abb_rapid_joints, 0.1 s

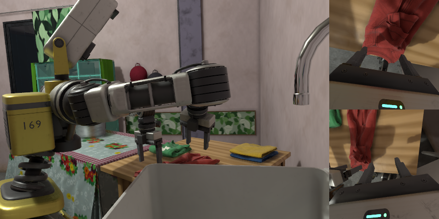R joints 104 57 -104 115 -86 63 36, 443 -167 161, 22 30 -93, 40 -90 -20, 58. L joints 73 21 -85 111 73 -94 -78, 356 22 70, 4 -2 -100, 24 -97 2, 91. Torso joints 308. Base. Camera -169 -877 400, 56 82 -12, 82 -56 -5
T_ROB_R: MoveAbsJ [103.5,56.8,-103.8,115.2,-85.6,62.8,35.7], vmax, fine, tool0;
T_ROB_R: g_MoveTo 58.5;
T_ROB_L: MoveAbsJ [73.1,21.4,-84.7,111.4,72.9,-93.7,-77.8], vmax, fine, tool0;
T_ROB_L: g_MoveTo 91.4;
Set_torso [307.5];
Set_base [0.0,0.0,0.0];

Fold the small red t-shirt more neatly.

T_ROB_R: MoveAbsJ [102.6,56.5,-103.4,116.4,-85.8,62.5,29.2], vmax, fine, tool0;
T_ROB_R: g_MoveTo 54.5;
T_ROB_L: MoveAbsJ [72.0,22.6,-83.3,112.2,72.8,-93.6,-70.0], vmax, fine, tool0;
T_ROB_L: g_MoveTo 85.4;
